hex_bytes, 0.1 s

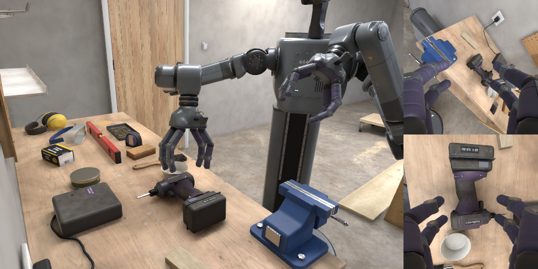R -38 394 769, -2 95 -31, -81 -19 -55, 103, tips 22 -61 176, 22 61 176, -22 61 176, -22 -61 176. L 282 197 752, -59 66 -47, -80 -55 23, 86, tips 22 53 176, 22 -52 176, -22 -52 176, -22 52 176. Camera 518, 1 36 93, 100 -2 0

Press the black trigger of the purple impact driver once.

8007FF86080080080050D8008008008008008008008008008008008008008008008008008006DC800800800800800800800800800800800800
